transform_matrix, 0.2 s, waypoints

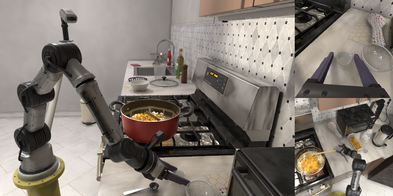R 506 -139 939, 73 30 -62, 39 -92 0, 61. Camera 371 -675 1386, 6 95 -32, 100 -6 0
matrix: 0.566 0.389 0.727 0.506 0.243 -0.921 0.305 -0.139 0.788 0.004 -0.616 0.939; gripper: 0.061

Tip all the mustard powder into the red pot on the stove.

matrix: 0.566 0.390 0.727 0.504 0.243 -0.921 0.305 -0.139 0.788 0.004 -0.616 0.955
